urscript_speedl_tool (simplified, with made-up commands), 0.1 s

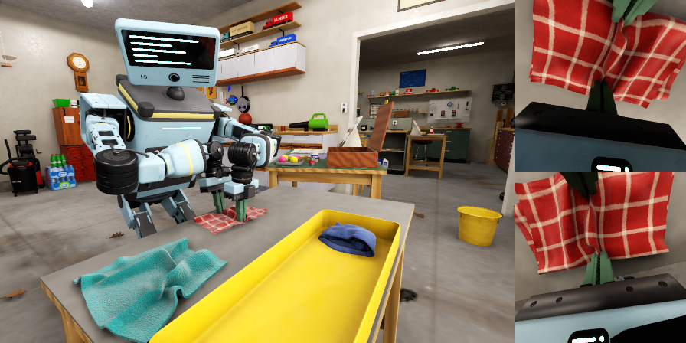R -136 287 830, 14 98 -13, -65 0 -76, 3. L -59 287 757, -6 100 4, 66 0 75, 2. Base. Camera 302, 0 18 98, 100 2 0

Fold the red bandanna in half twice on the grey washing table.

right: speedl(in_tool([0.001, -0.007, -0.010, -0.01, 0.05, 0.04]), a=5)
right: rq_move(229)
left: speedl(in_tool([0.002, 0.008, 0.000, -0.01, -0.03, 0.00]), a=5)
left: rq_move(231)
set_base([0.000, 0.000, 0.00])
